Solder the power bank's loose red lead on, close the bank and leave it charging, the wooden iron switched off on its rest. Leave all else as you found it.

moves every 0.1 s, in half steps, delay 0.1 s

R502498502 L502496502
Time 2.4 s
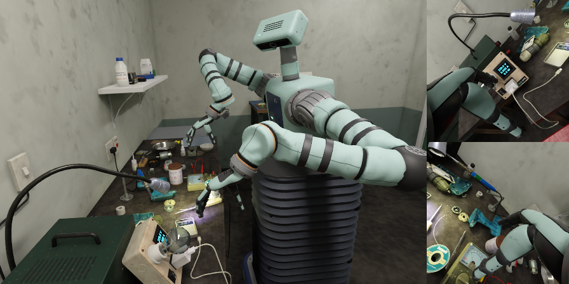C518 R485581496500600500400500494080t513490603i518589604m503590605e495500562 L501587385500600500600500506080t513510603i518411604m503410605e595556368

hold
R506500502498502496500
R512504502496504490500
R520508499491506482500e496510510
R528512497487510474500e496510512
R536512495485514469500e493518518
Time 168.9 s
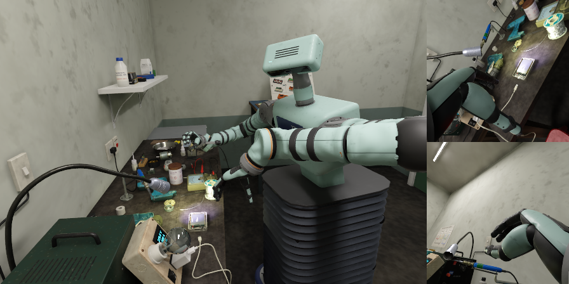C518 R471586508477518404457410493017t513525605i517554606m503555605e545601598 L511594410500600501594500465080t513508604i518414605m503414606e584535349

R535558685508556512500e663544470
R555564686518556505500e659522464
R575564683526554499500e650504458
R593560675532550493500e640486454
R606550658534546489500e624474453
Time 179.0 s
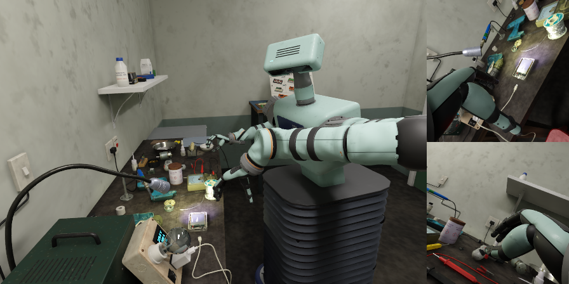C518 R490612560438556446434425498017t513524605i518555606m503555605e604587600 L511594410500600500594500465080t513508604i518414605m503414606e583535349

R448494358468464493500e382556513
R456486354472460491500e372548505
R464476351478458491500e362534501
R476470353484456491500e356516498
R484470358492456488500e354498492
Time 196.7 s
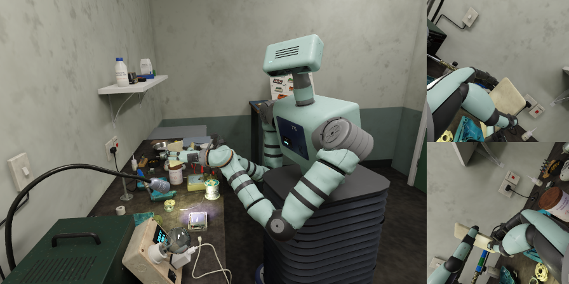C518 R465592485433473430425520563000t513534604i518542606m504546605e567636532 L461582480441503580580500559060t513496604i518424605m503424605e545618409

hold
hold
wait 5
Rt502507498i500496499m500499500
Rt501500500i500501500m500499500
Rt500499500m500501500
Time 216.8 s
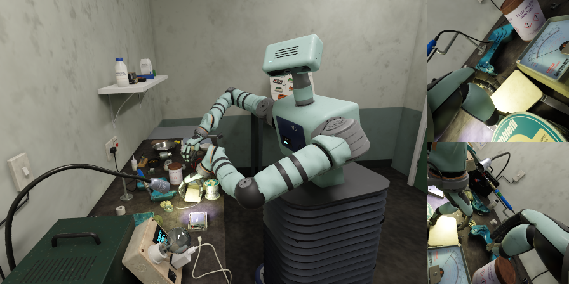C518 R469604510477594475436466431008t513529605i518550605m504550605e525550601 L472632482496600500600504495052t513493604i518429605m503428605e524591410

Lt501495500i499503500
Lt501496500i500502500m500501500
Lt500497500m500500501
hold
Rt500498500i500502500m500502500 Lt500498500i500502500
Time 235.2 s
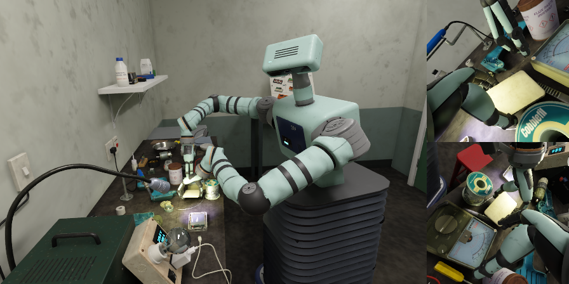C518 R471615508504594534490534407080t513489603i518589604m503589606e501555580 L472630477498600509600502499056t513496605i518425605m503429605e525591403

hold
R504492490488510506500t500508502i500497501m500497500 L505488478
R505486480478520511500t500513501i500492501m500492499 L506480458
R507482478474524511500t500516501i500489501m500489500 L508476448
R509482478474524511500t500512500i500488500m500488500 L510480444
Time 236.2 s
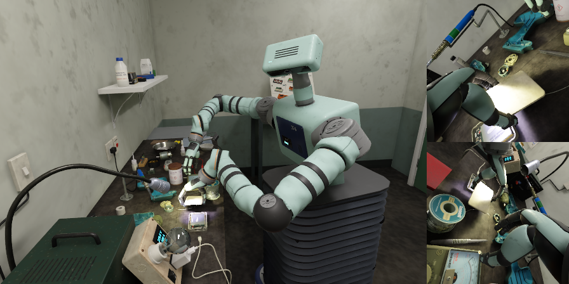C518 R473611497493600500456497410048t513511605i518572606m504572605e507556587 L477625454498599510600502502056t513496605i518425605m503429605e533590384

R516502441476520511500t500503500i500495500m500495500 L519500435500494500500
R515504435476522511500t500503500i500495500m500495500 L514504443
R517504435476522511500t500503500i500495500m500495500 L508506458500498498500
R518504437478520513500t500504500i500495500m500495500 L505506466
R516504441480520511500t500504500i500494500m500495500 L503504472
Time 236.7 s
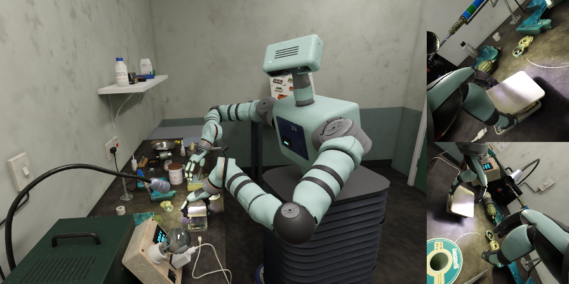C518 R477612482484597483442476422036t513516605i518565606m504565605e503570582 L480626440498599510600501506056t513496605i517425605m503428604e542588372

R511502464486512507500t500504500i500494500m500495500e493546468 L503502482
R506498488t500504500i500494500m500495500e498512490
Rt500504500i500494500m500495500
Rt500505500i500494500m500495500
Rt500505500i500494500m500495500
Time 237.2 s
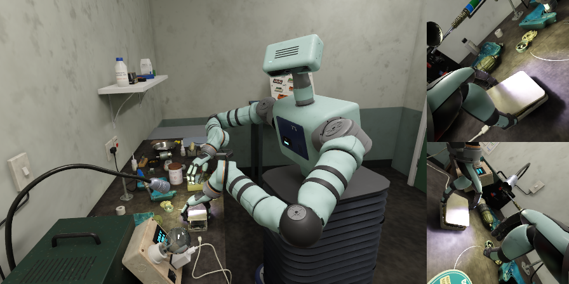C518 R478612473477594475436466431021t513522605i518555606m504556605e501580575 L481627436498599510600501506056t513496605i517425605m503428604e545588369

Rt500505500i500494500m500495500
Rt500505500i500494500m500495500
Rt500505500i500493500m500495500
Rt500505500i500493500m500495500
Rt500505500i500494499m500495500
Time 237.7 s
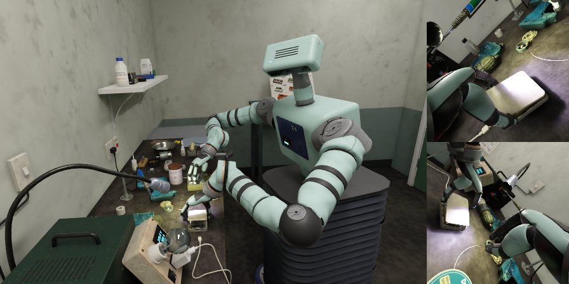C518 R478612473477594475437466431006t513529605i518547606m504549605e501580575 L481627436498599510600501506056t513496605i517425605m503428604e544588369

Rt499505500m500495500
Rt499505500m500495500 L500500500502500500500
Rt500503499i500498499m500499499 L500502500504500500500
Rt501507497i499495498m500498498 L500502500504500498500
Rt501511495i499492497m500497498 L500502500
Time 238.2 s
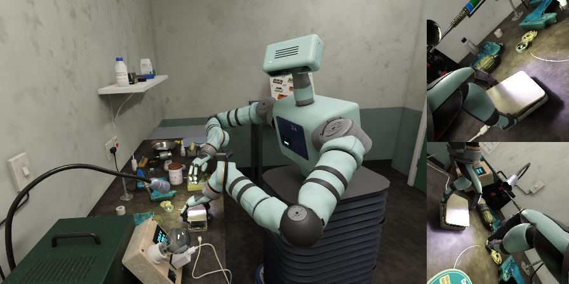C518 R478612473477594475437466431000t512534605i518542605m504543605e501580575 L480628436499599512600500506056t513496605i517425605m503428604e545588369

Rt501505499i499497499m500499500 L500502500
L502502500
L502502500502500500500
Rt501504499
L502498502
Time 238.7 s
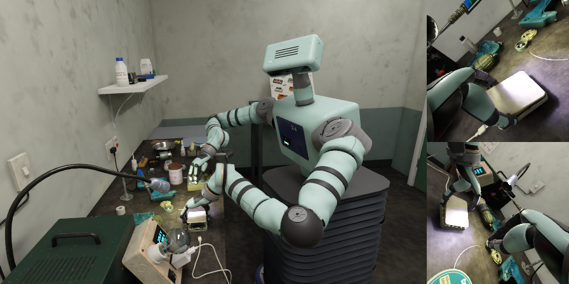C518 R478612473477594475437466431000t512535605i517543605m504543605e501580575 L480629436500599513600499506056t513496605i517425605m503428604e545589369

Rt501503498i500497499 L502498502
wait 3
Ri500497499
L504496500
hold
hold
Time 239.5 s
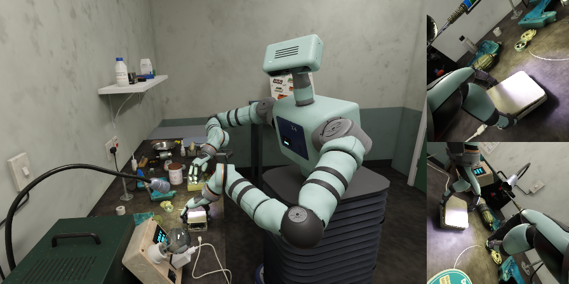C518 R478612473477594475437466431000t512535604i518542605m504542605e501580575 L480630437500599513600500506056t513496605i517425605m503428604e545589369

L502498500t500492500i500506500
Lt500497500i500502500
L502500500t500501500i500499500m500499500
L502502500t500501500i500499500m500498500
Li500501500m500499500
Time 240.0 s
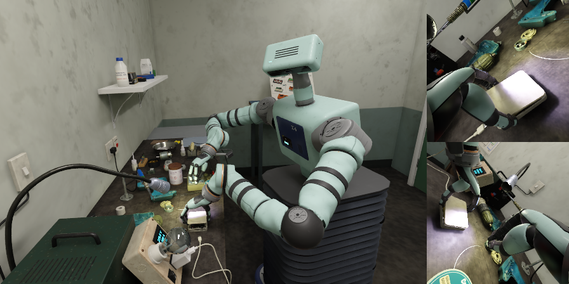C518 R478612473477594475437466431000t512535604i518542605m504542605e501580575 L480630436500599513600500506058t513497604i517424605m503428604e545589369

L502502500i499500500m500499500
L502504500t500502500i500498500m500497500
Lt500508500i500492500m500488501
L502504500t500508500m500486501
Lt500505500i500496500m500485501
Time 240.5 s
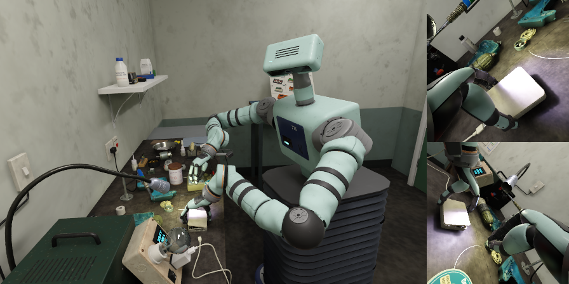C518 R478612473477594475437466431000t512535604i518542605m504542605e501580575 L481630436499599513600500506067t513502605i517419605m504425604e546590369

Lt500501500m500491501
Lt500499500m500501500
hold
Lm500504500
hold
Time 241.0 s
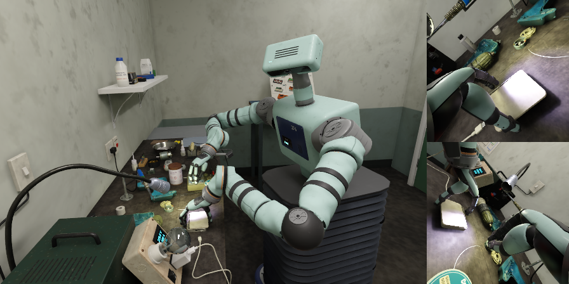C518 R478612473477594475437466431000t512535604i518542605m504542605e501580575 L481631436500599513600500506075t513504605i517417605m504416605e546590369

L502498502498502500500
L502498504492504500500
L500498506488504500500
L500500510484506501500
L502500508484506501500t500498500i500503500m500502500
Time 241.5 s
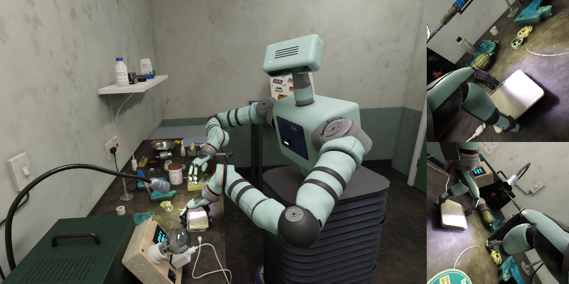C518 R478612473477594475437466431000t512535604i518542605m504542605e501580575 L480632437500600507600500503074t513504605i517417605m504417605e544590371

L500498506490504500500t500496501i500504501
L500498502494502500500t500498500i501503500m500503500
L500498500t500496500i501505500m500505500
L498498500m500505500
Ri499497499 Lt500497500i500505500m500505500
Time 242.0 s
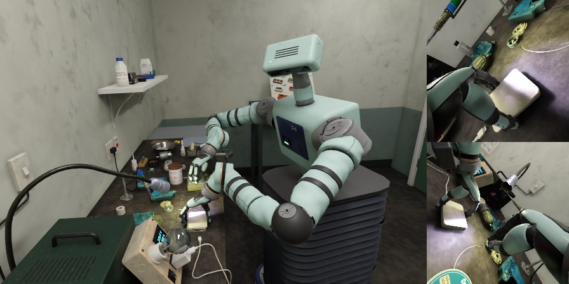C518 R478612473477594475437466431000t512535604i518542605m504542605e501580575 L480632438500600499600500500066t513500605i518422605m504421605e541589373

Lt500496500i500499500m500504500
Lt500501500i500501500m500501500
Ri500497499 Lt500496500i500503500m500501500
Lt500492500i499507500m500502500
hold
Lt500492500i500506500m500504500
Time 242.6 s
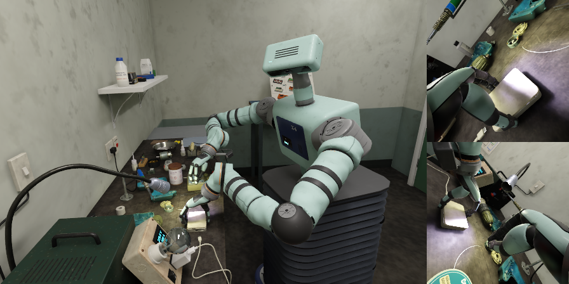C518 R478612473477594475437466431000t512535604i518542605m504542605e501580575 L480632438500600500600500500060t513498605i518425605m504424605e541589373

Lt500492500
Lt500494500i500505500m500503500
Lt500498500i500501500m500501500
Lt500501500i500499500m500499500
Li500498500m500498500
Lt500502500i500497500m500497500
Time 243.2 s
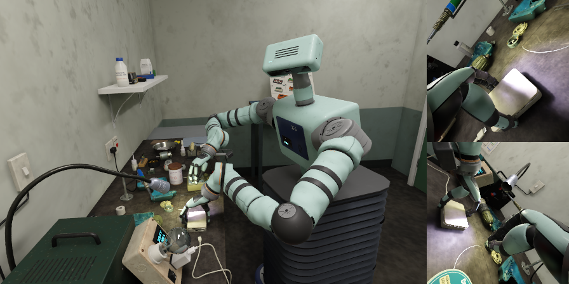C518 R478612473477594475437466431000t512535604i518542605m504542605e501580575 L480632438500600500600500500061t512499604i518425605m504424605e541589373

Lt500502500i500497500m500497500
Lt500505500i500494500m500494500
Lt500503500
Lt500502500
hold
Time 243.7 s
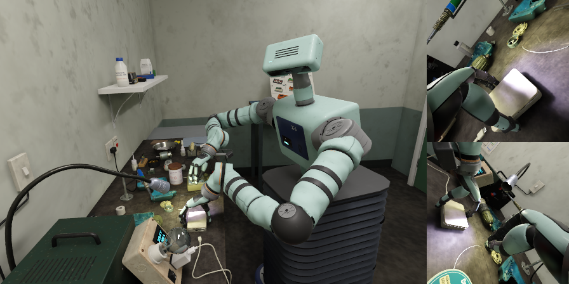C518 R478612473477594475437466431000t512535604i518542605m504542605e501580575 L480632438500600500600500500073t512504604i518417605m504418605e541589373

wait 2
L502496500
L502490500
L502482500
L502474500
L502466500
L504458498
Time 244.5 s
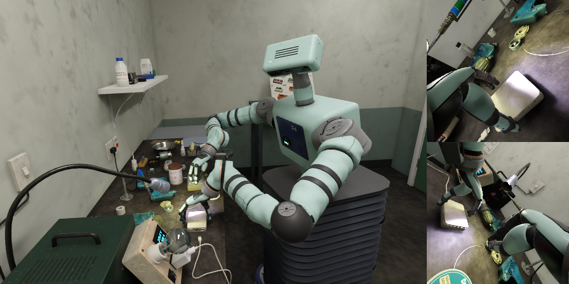C518 R478612473477594475437466431000t512535604i518542605m504542605e501580575 L480629438500600500600500500074t512504604i518417605m504417605e541588373

L504454488500498500500
L506468460500490502500
L511486430500482506500
L513498413500478508500
R502498496500504500500 L513504417500480506500e550488456
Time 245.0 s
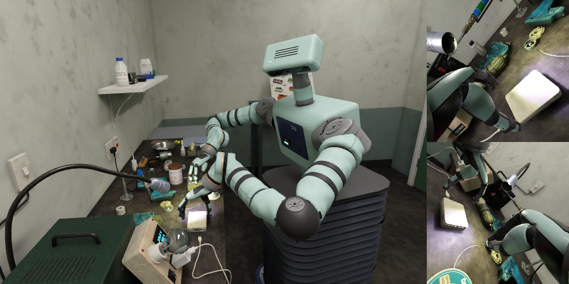C518 R478612473477594475437466431000t512535604i518542605m504542605e501580575 L481621430497600500600503508074t512504604i518417605m504417605e544583367

R503508486502516496500 L508502450500488504500
R505518474506528492500 L503498484
R505522468508534490500
R503522466508534490500
R505522466506534490500
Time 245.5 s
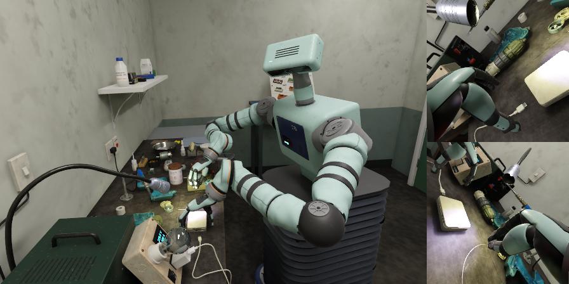C518 R479616469478596482423472442000t512535604i518542605m504542605e498587564 L482622418494600500598506517074t512504604i518417605m504417605e551581361

R507522468506536490500
R505524468508536488500e497532420
R505526468508532490500e499526424
R505526476506522494500
R503522484502514496500
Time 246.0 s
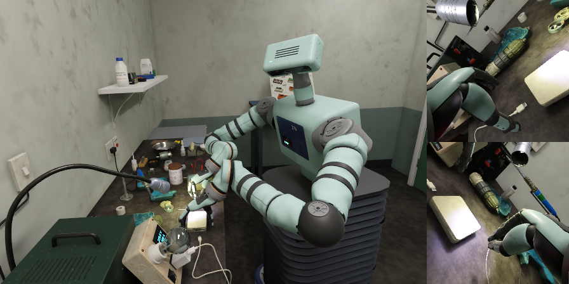C518 R480624460485599494406484469000t512535604i518542605m504542605e497597543 L482622418494600500598506517074t512504604i518417605m504417605e551581361

R504520490
R504520494
R502518496
R502516496
R502510498
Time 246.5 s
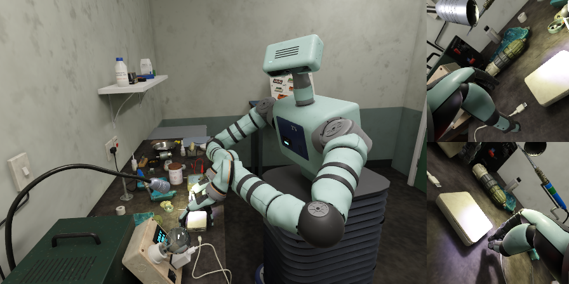C518 R480630457487599496404486474000t512535604i518542605m504542605e499600538 L482622418494600500598506517074t512504604i518417605m504417605e551581361

hold
hold
hold
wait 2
R500496504
hold
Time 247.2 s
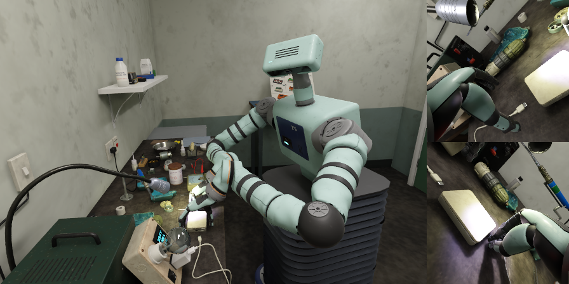C518 R480632456487599496404486474000t512535604i518542605m504542605e499601538 L482622418494600500598506517074t512504604i518417605m504417605e551581361

R502496502 L502496504
hold
hold
R502484502498490504500
R502472502496478508500
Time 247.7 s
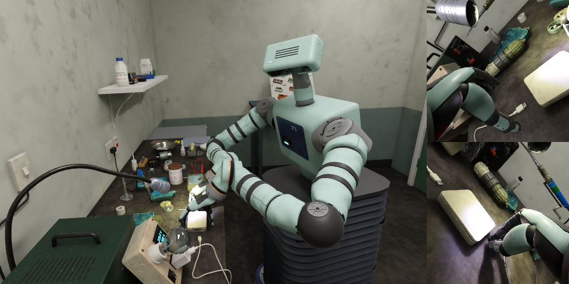C518 R480632456486599496405486473000t512535604i518542605m504542605e499601538 L482622418494600500598506517074t512504604i518417605m504417605e551581361

R502470494494472510500
R501476482494470510500e483466519
R501482470494468512500
R501490464492468510500
R498492460492468510500
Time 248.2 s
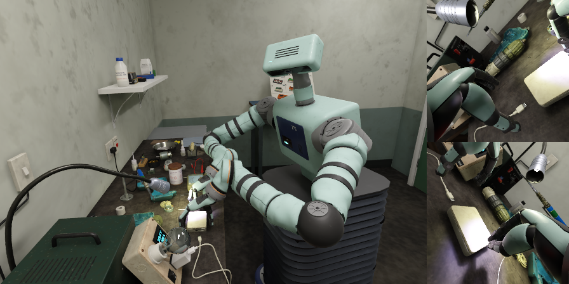C518 R480626451478597486418474449000t512535604i518542605m504542605e495594543 L482622418494600500598506517074t512504604i518417605m504417605e551581361

R498494460492468510500
R499500468494474508500
R501506480496482506500
R502510490496490504500
R502512498
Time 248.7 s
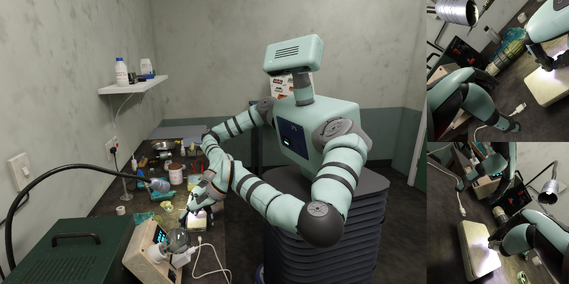C518 R479627442475594477433466434000t512535604i518542605m504542605e494591542 L482622418494600500598506517074t512504604i518417605m504417605e551581361

hold
hold
hold
R500500500
R500506500
R502510502
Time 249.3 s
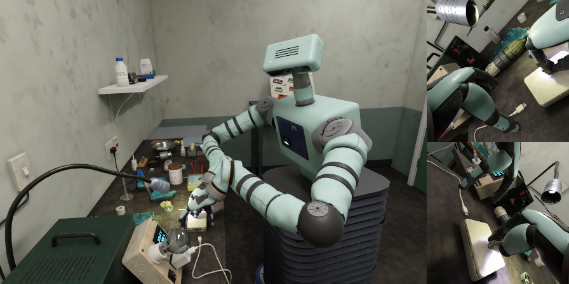C518 R479628442475594476434465433000t512535604i518542605m504542605e494592543 L482622418494600500598506517074t512504604i518417605m504417605e551581361

R502512502t501506498i499495498m500498499
R500512500t501508497i499492497m500497499
Ri499492497
R498512500
hold
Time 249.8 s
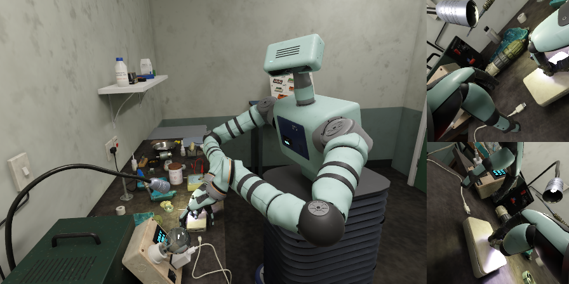C518 R479630442475594475434465433000t512539602i518543606m503543605e495593543 L482622418494600499598506517074t512504604i518417605m504417605e551581361

L500498500
hold
Rt502507499i499491497
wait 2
R498512500t502506498 Lm500501500
Rt502503499i498495498 Lt500502500i498498500m500512498
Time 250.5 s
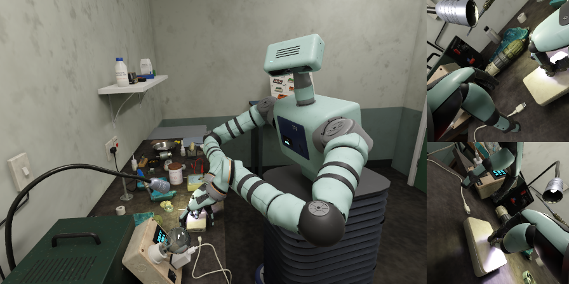C518 R479630442475594475434465433000t511540603i519542605m503543605e495593543 L482622418494600499598506517074t512504604i518417605m504417605e551581361

Lt501504500i497496500m500534486
Rt502504498i498494497 Lt501506499i496495499m501540470
Rt502506498i499492497m500496498 Li496496499m502532462
Lt500503499m502515471
Lm501505485
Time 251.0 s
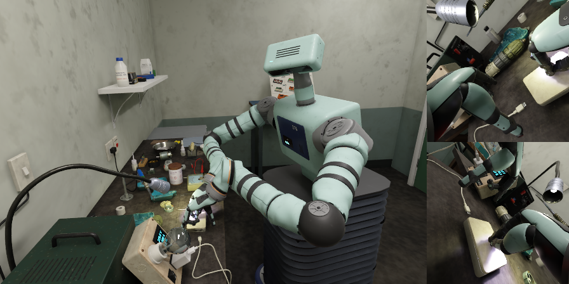C518 R479630442475594475434465433000t511540603i518542605m503543605e495593543 L482622418494600500598506517060t513509604i513412604m505461572e551581361

Ri500493497
Rt502505497
Rt502505498 L498502500t500495501i500504501m500500499
R498514500t502503499i499496499 L500508500
Rt503506498i498495498 L500512500500502500500t500492500i500508499
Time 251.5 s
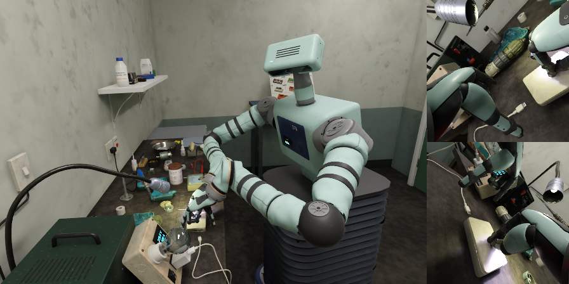C518 R479630442475594475434465433000t511540602i519540605m503543605e495593543 L482622418494600499598506517057t513508604i513413604m505463563e551581361

R498514502502500498500 L500512500t500493499i500506499
Rt503506498 L500512500500502500500t500492501i500507501m500500499
L500514500t500499499i500501499m499500500
L500514500498502500500t500497495i500507491m499500500
L500514500498504500500t500491487i500510486m500500501
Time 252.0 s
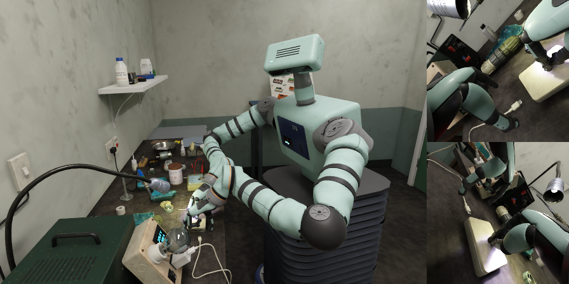C518 R479630442475594476434465433000t511540602i518540605m503544605e495593543 L482626418494600499599506515044t513499604i513422604m505463562e552583361

L500514500t499490488i500509489
L500512500500502500500t500490491i501509494
L500512502t500491496i501510499
L500514502500502500500i501505500
L500510500i501505500
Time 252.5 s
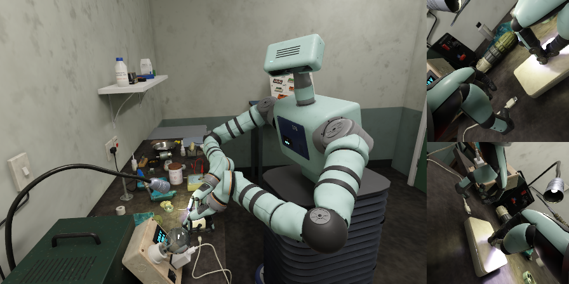C518 R479630442475594476434465433000t511540602i518540605m503544605e495593543 L483631418494600499599506513022t513485591i514438592m505463563e553586362

Li500504500
hold
Lt501499500i500502500
Lt501496500
Lt500499500i500502499m500500499
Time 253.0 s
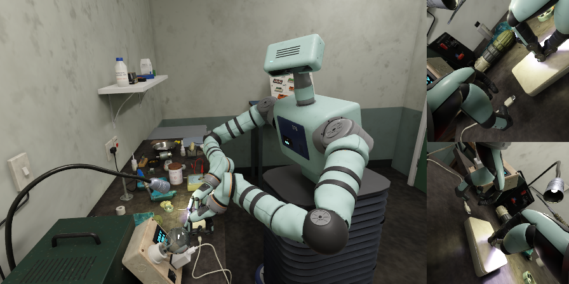C518 R479630442475594476434465433000t511540602i518540605m503544605e495593543 L483632418494600499599506512016t514482590i514443592m505463563e554586362

Lt500497499i501504498m500500498
Lt500501500i500501500m500500499
Lt500498500i500501500
Li499498501m500500501
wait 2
Li500499500
hold
L498500500
hold
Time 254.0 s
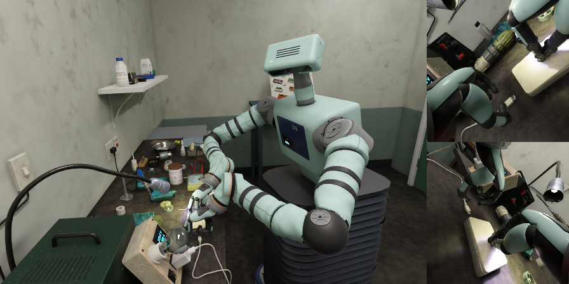C518 R479630442475594476434465433000t510540602i518540605m502544605e495593543 L483632418494600499599506512012t514478590i514443591m505463562e554586362

hold
hold
L500512500500502502500
L502524502
L502520502502502500500
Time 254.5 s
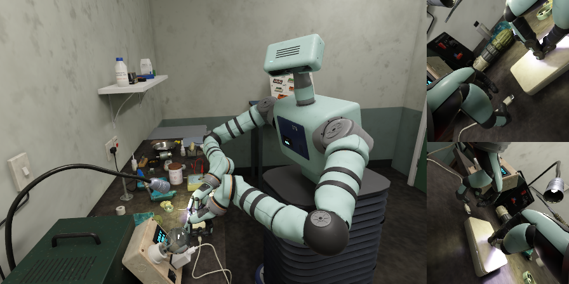C518 R479630442475594476434465433000t510541602i518540605m502544605e495593543 L482634418494600499599507511012t514478590i514443591m505463562e554587362

L500512500
L500508500
L500506502
hold
L500500500
